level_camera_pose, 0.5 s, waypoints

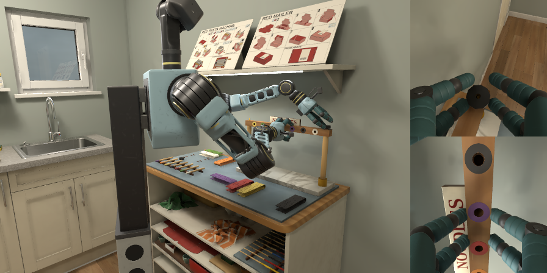R 375 221 1236, 71 -1 71, 1 100 0, 21, tips 19 -18 131, 19 19 131, -19 19 131, -19 -18 130. L 501 180 1116, 68 65 -34, -46 1 -89, 16, tips 19 19 129, 19 -12 127, -19 -19 129, -19 20 130. Base. Camera 1368, 0 20 98, 100 2 0
R594555559571499571501600500021t500500500i500500500m500500500r500500500 L625545529568565466454501411016t500500500i500500500m500500500r500500500 B500500500

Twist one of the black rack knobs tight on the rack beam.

R593556559570499571501600500006t500530485i500455468m500455468r500546459 L626545528565565460446501416000t500490497i500512496m500521493r500478491
